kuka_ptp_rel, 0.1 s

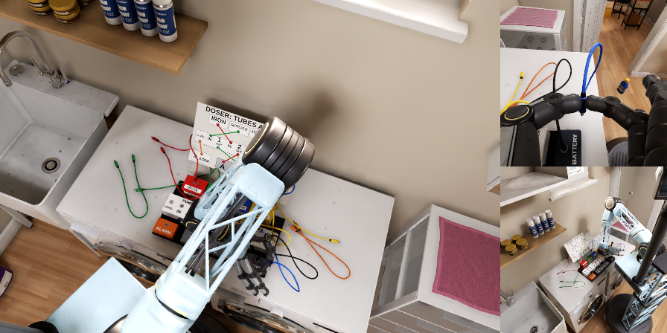R joints -1 64 25 132 87 -85 99, 486 -53 183, 23 -85 -47, -96 -28 5, 3, tips 0 -15 158, 30 95 177, 0 12 161, -30 95 176. Torso joints 762. Base. Camera 169 -160 1401, 39 28 -88, 64 -76 5

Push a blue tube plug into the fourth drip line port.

PTP_REL {A1 -3.84, A2 2.28, A3 -0.81, A4 1.11, A5 -1.56, A6 -3.29, A7 2.96}
GRIP(0.0)
